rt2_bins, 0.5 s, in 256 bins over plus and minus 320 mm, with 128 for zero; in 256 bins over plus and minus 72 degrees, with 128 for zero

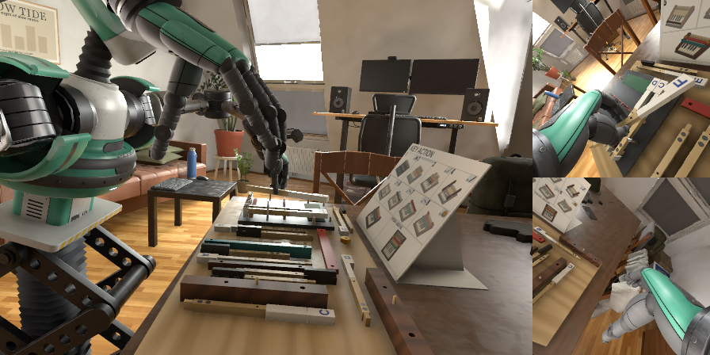R 418 -384 304, 1 0 -100, 100 -1 1, 96, tips 15 -12 123, 21 106 124, 4 106 125, -13 107 122, -28 104 102. L 481 254 121, 2 4 -100, -39 -92 -4, 8, tips 15 -36 124, 24 -59 125, 6 -59 125, -10 -43 56, -22 -41 51. Base. Camera 486 -734 352, -4 98 -20, 100 5 5

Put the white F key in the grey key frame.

0 128 128 128 128 128 128 0 128 128 128 128 128 128 128 128 128 128 128 128 128 128 128 129 156 118 127 128 162 255 128 128 128 128 128 128 128 128 128 128 128 128 128 128 128 128 128 128
